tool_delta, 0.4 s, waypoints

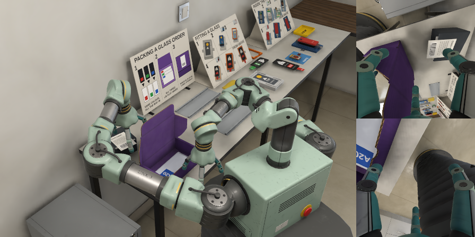R 89 1060 1058, 0 100 0, 80 0 -60, 142, tips 0 -82 146, 71 41 147, -70 41 147. L -187 953 1173, 9 98 18, -92 1 39, 124, tips 0 70 146, 60 -35 147, -61 -35 147. Base. Camera 1134, 0 60 80, 100 0 0

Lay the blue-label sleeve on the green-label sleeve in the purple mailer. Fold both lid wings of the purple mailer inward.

R499502516499500500500i499500500m499499500 L499501501500500500499t500500500i500500500m500500500 B500500500
